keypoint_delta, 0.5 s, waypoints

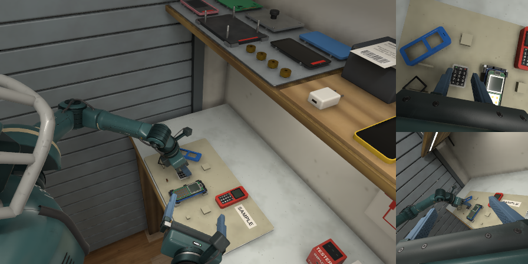R 11 554 372, 10 19 98, 90 39 -17, 110. L -29 780 702, 37 91 18, 45 0 -89, 40. Base. Camera 832, 2 65 76, 100 -2 0

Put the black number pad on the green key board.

R500500500 L499509503500500501500500501 B500500500
